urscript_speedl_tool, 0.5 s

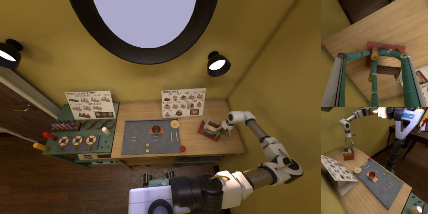R 501 1061 415, 0 100 0, -61 0 79, 34, tips 0 -23 200, 20 12 199, -20 12 199. Base. Camera 1191, -1 84 54, 100 1 0

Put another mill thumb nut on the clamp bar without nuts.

speedl(in_tool([0.078, 0.047, -0.057, 0.00, 0.00, -0.20]), a=5)
rq_move(197)
set_thumb([0.000, -0.006, 0.000])
set_index([0.004, 0.004, 0.000])
set_middle([-0.006, 0.002, 0.000])
set_base([0.000, 0.000, 0.000])
